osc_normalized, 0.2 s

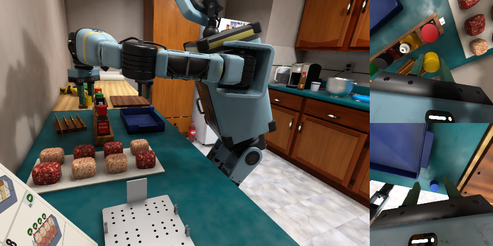R 377 -328 114, 1 -1 -100, 67 -74 2, 58. L 588 92 176, 0 -1 -100, 47 88 -1, 36. Base. Camera 355 932 378, -18 -93 -32, -98 17 7

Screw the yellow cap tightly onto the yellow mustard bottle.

[-0.178, -0.169, -0.144, -0.001, 0.005, 0.334, -0.05, -0.029, -0.038, 0.030, -0.006, 0.014, 0.606, 0.45, 0.000, 0.000, 0.000]
